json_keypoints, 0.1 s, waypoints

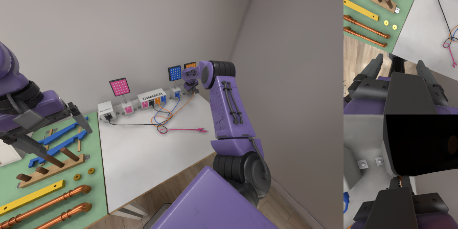R 563 -680 868, 16 -46 -87, -22 -88 43, 11. L 422 40 1118, 0 0 -100, 0 -100 0, 94. Base. Head -42 46. Camera 110 -55 1380, 52 -47 -72, -67 -74 0
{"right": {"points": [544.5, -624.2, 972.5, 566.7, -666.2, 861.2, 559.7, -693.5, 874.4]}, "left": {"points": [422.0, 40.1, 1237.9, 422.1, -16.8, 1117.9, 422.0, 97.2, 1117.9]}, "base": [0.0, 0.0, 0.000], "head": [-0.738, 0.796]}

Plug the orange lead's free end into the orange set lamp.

{"right": {"points": [544.6, -622.7, 972.6, 568.8, -656.9, 857.6, 558.1, -699.2, 878.0]}, "left": {"points": [421.9, 40.8, 1237.5, 422.0, -16.3, 1117.5, 422.0, 97.7, 1117.5]}, "base": [-0.1, 0.0, -0.001], "head": [-0.725, 0.790]}
